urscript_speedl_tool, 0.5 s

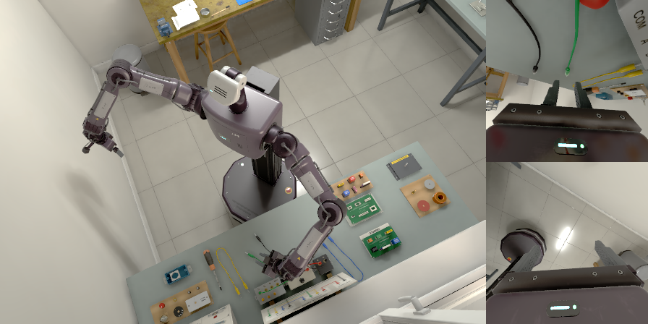R -804 1517 733, 0 100 0, -84 0 54, 110. L -68 1661 202, -63 71 33, -47 0 -88, 30. Base. Camera 1729, -8 92 39, 100 9 0

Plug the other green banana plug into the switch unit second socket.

speedl(in_tool([0.001, 0.001, 0.001, 0.00, 0.00, 0.00]), a=5) # right
rq_move(0) # right
speedl(in_tool([0.001, 0.000, 0.118, 0.00, 0.00, 0.00]), a=5) # left
rq_move(195) # left
set_base([0.000, 0.000, 0.000])
